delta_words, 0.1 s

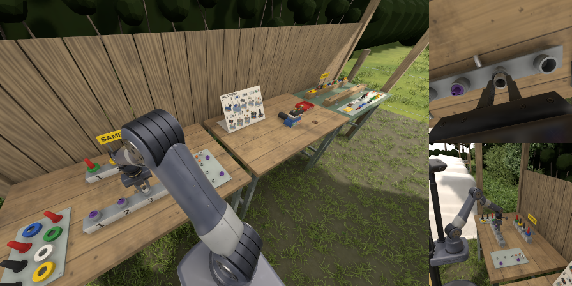R -339 623 371, 0 100 0, 84 0 54, 28. Base. Camera 1578, 0 67 74, 100 0 0

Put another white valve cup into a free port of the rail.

R down 1 close 9 B500500500
